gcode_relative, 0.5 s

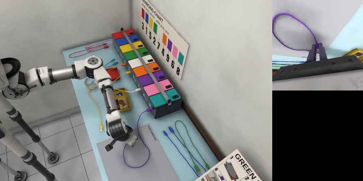R 586 -404 841, 28 12 -95, -38 92 0, 11. Base. Camera 368 -815 1799, 34 53 -78, 84 -55 -1

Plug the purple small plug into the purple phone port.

G91 G1 X12.9 Y99.2 Z45.0 A-0.4 B-0.4 C-13.2 S0.0
